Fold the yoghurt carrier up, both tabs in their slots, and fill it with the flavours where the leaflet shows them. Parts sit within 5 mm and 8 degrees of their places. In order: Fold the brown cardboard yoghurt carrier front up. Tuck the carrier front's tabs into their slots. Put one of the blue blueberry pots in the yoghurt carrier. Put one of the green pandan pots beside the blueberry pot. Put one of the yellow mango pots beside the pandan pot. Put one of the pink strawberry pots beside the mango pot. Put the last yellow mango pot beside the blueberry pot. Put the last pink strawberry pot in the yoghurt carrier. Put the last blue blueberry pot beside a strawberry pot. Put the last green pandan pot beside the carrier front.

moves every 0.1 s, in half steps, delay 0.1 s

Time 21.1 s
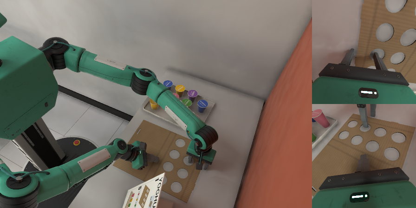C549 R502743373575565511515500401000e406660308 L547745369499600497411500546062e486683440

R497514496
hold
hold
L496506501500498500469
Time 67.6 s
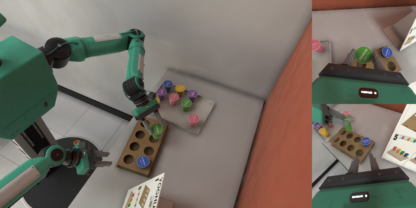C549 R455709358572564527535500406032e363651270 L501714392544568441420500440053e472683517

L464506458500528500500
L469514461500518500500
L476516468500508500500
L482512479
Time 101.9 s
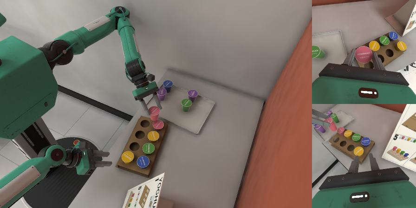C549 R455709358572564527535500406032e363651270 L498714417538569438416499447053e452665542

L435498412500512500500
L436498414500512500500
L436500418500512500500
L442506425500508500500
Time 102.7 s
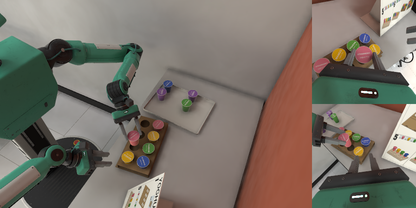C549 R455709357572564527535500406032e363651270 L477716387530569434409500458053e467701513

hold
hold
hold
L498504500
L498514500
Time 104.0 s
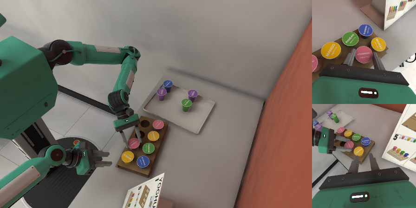C549 R455709357572564527535500406032e363651270 L476731386530569434409499458053e463708514

hold
hold
hold
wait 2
L496488503
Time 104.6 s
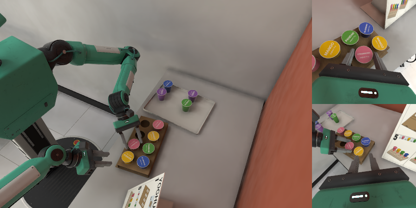C549 R455709357572564527535500406032e363651270 L476733386530569434409499458060e463708514

L493476507
L492458514
L497446519500496498507e512468510
L520450519500490500500
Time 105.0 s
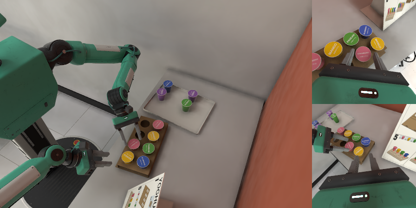C549 R455709357572564527535500406032e363651270 L475728387530569434409499458060e463706515

L546464516500482500507
L573480511500474500500
L589492510500468500500
L592498516500466500500
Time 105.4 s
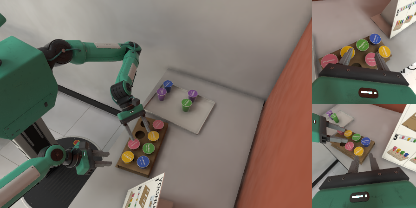C549 R455709358572564527535500406032e363651270 L487720391540569439417499444070e465701516

L584498527500466500500
L575498543500464500500
L565498557500464498500
L551498566502466498500
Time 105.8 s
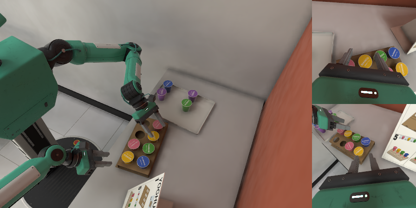C549 R455709358572564527535500406032e363651270 L505721398554569451434499425070e466702515

L542496576502466500500e488474537
L531498584500466500500e484462546
L524498589500466500500
L515498595500466500500
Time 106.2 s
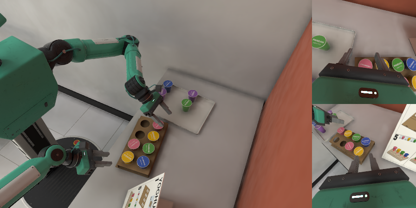C549 R455709358572564527535500406032e363651270 L513721415564569467455499411070e463696523

L510498600502466500500
L507500604502466500500
L503500607500466500500
L500500610500464500500
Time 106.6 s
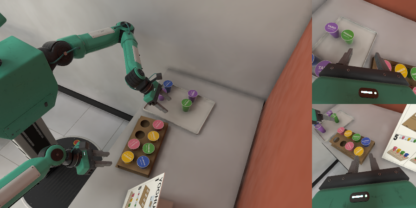C549 R455709358572564527535500406032e363651270 L516721434570569482475499403070e456683535

L495500609502466500500
L491502609502466500500
L489502610500466500500
L489502608500466500500
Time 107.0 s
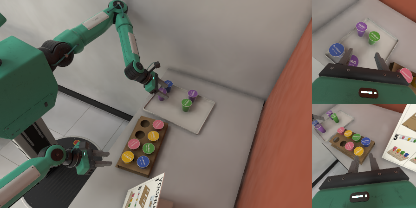C549 R455709358572564527535500406032e363651270 L515722461573569502504499400070e450657544

L488502600500468500500
L489502575500476502500
L493500550502484502500
L496498523502492500500
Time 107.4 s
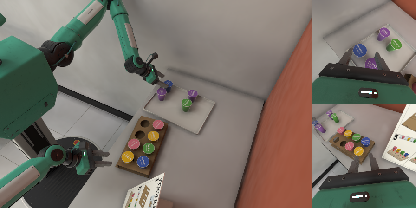C549 R455709358572564527535500406032e363651270 L513723480570569517524499403070e444637544

hold
hold
hold
L500504500
L505512503
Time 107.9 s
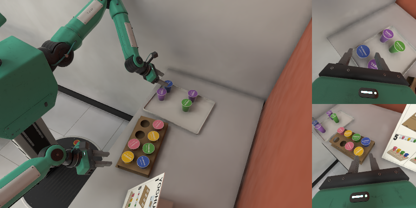C549 R455709358572564527535500406032e363651270 L513723482570569519526500403070e443636544

L513524506
L519532505
L519534505
L517530505500500500478
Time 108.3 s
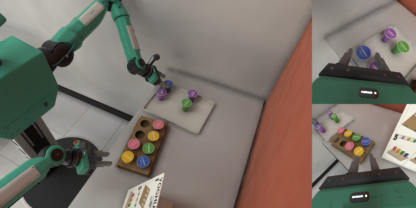C549 R455709358572564527535500406032e363651270 L516728482570569519526500403070e445640544

L511518504
L504508501
hold
hold
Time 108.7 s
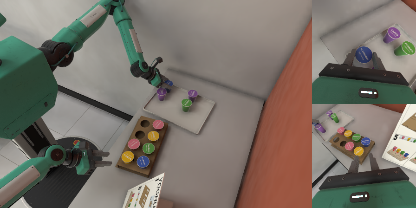C549 R455709358572564527535500406032e363651270 L519732483570569519526500403053e446645544

hold
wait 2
L498488500
L498472500
L498444498500502500500
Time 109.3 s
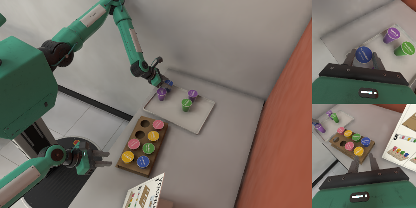C549 R456709358572564527535500406032e363651270 L519731483570569519526500403053e446644544

L495424495500506500500
L490426488500514500500
L486438480500522500500
L485456472500528500500
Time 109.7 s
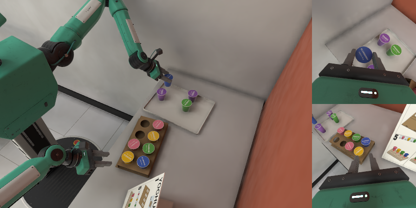C549 R455709357572564527535500406032e363651270 L518717481571569514519500402053e441633544

L485468464500532498500
L486478454500534498500
L486484448500536500500
L489490439500536500500
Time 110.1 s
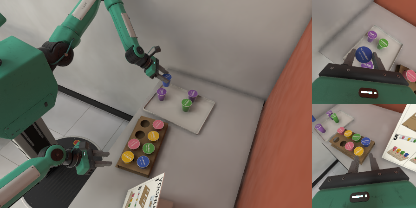C549 R455709358572564527535500406032e363651270 L516711473572569497495500400053e436625544

L490494433500534500500
L488496425500534500500e525520493
L487496419500534500500e531526492
L484498413500534500500e536542496
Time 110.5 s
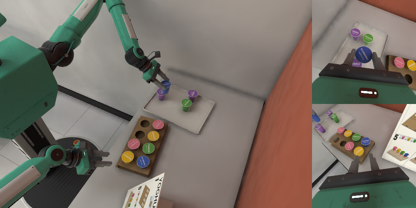C549 R455709358572564527535500406032e363651270 L514711458569569479470500405053e439627543

L482498412498532500500e539554493
L477500409498532500500e542572494
L473500409500532500500e540598499
L474500423500528498500e531620503
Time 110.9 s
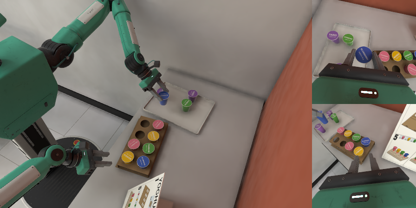C549 R455709358572564527535500406032e363651270 L511711439561569463448500414053e447638542

L478500445498522498500e514660508
L478500457498518500500e500686500
L473502454500518500500e505666481
L459500432500526498500
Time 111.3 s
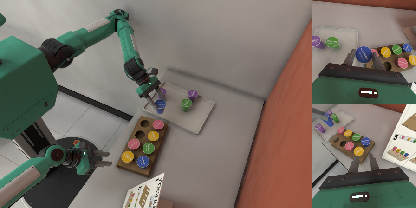C549 R455709358572564527535500406032e363650270 L506712427554569453435499424053e451669543

L445502421500532498500
L433506423500534500500
L429510432500534500500
L427516444498532500500
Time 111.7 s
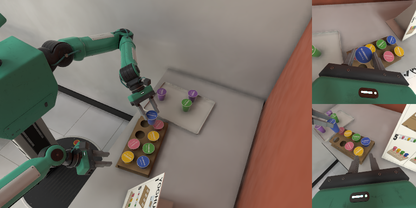C549 R455709357572564527535500406032e363650270 L495713410543569442419500441053e455692533

L429520458498528500500
L446518471500520500500
L467510484500512500500
L482504493
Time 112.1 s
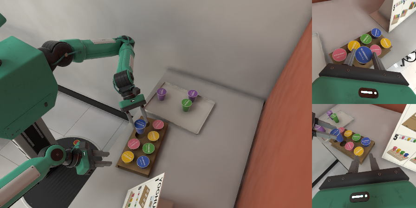C549 R455709358572564527535500406032e363650270 L482717402532569435410500456053e456700528

L494500499500502500500
hold
hold
L498508500
L498520502
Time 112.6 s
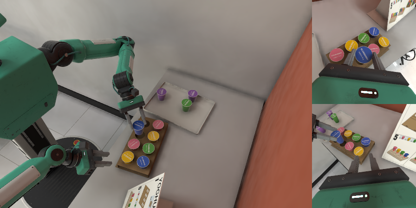C549 R455709358572564527535500406032e363650270 L481718402530569434409500458053e456700528

L496536503
L496546503
L496548503
L498542502500500500510
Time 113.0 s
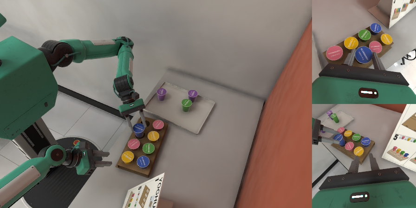C549 R455709358572564527535500406032e363650270 L481725402531569434409500458053e453702529

L498528500500500500508
L498516498
hold
L498500500
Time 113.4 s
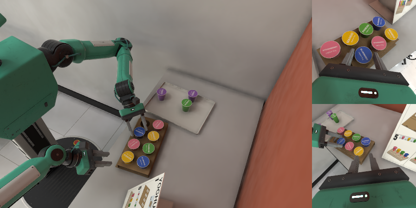C549 R455709358572564527535500406032e363650270 L481732402530569434409500458061e451705530

hold
hold
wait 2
L496488503
L495474507
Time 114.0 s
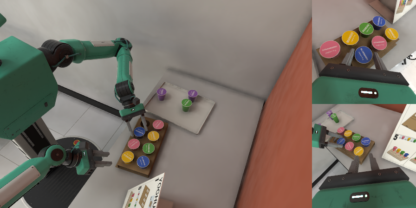C549 R455709358572564527535500406032e363650270 L481732402530569434409500458061e451705530

L493456516
L496444523500502500507e510440523
L516448530500506500500e510418531
L541460533500512500510
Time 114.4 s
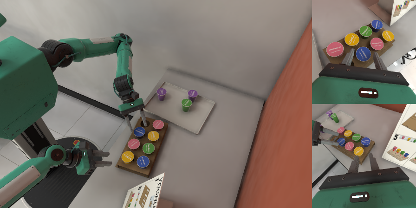C549 R455709358572564527535500406032e363650270 L481726405530569434409499458061e452697533

L566476537500516500500
L582488540500518500500
L589494543498518498500
L588498547498518498500
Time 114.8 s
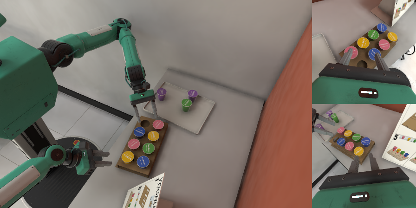C549 R455709358572564527535500406032e363650270 L494719413523569431405499468071e453678540

L584502550500516500500
L581504552500516500500
L577506555498512498500
L574506560498508498500
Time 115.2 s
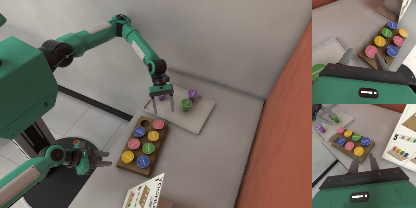C549 R455709358572564527535500406032e363650270 L513720424514568428402499480071e453675540

L571506566500502498500
L568506571500496498500
L562506574500488500500
L554502574500482500500
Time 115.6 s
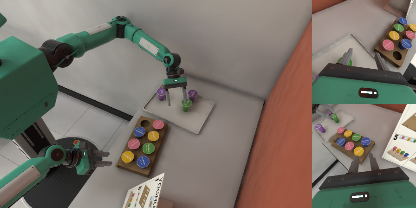C549 R455709358572564527535500406032e363650270 L527721436513567427402500483071e452677540

L537502560500484498500
L522500541500488498500e495476507
L508498521
hold
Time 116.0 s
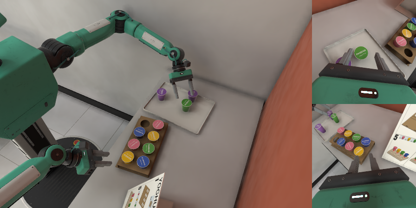C549 R455709358572564527535500406032e363650270 L538723451521567428404500471071e451670543

hold
hold
hold
hold
L492496501
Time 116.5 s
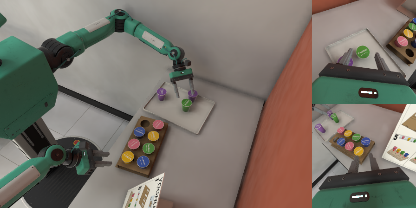C549 R455709358572564527535500406032e363650270 L539723452522567429404500471071e451669543

hold
hold
hold
L496504499
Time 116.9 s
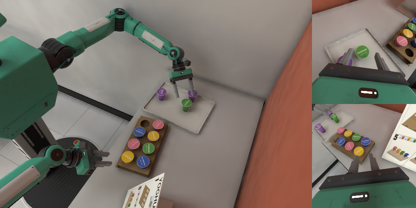C549 R455709358572564527535500406032e363650270 L538722452522567429404500471071e451667543

L497512494
L500524488
L503534483
L504536479
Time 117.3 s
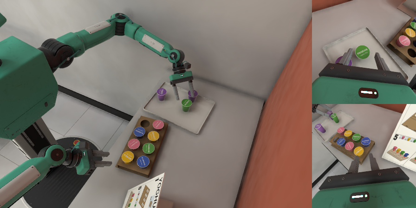C549 R455709358572564527535500406032e363650270 L539727450521567429404500471071e451674542

L502528479500500500478
L499518486
L499508494
L498506498
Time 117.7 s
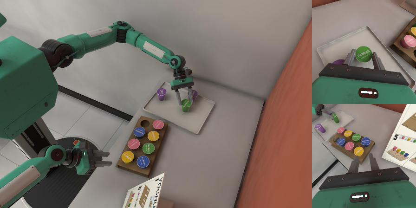C549 R455709358572564527535500406032e363650270 L540732446521567429404500471053e452684539

hold
hold
L498492498
L496474499502498500500
L491444497
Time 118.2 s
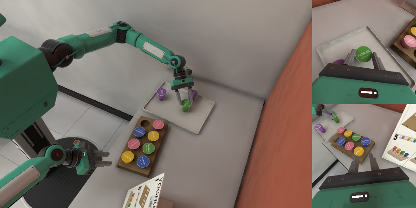C549 R455709358572564527535500406032e363650270 L540732446521567429404499471053e452684539

L484424499500496500500
L467432498500492500500
L452452491500488500500
L438462485500484500500e489320504
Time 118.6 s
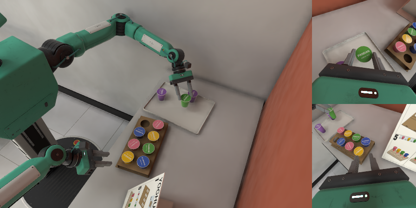C549 R455709358572564527535500406032e363650270 L538721446523567430405500468053e451670542

L421470482500478500500
L409478478500476500500
L403488469500482500500
L405494458500490500500
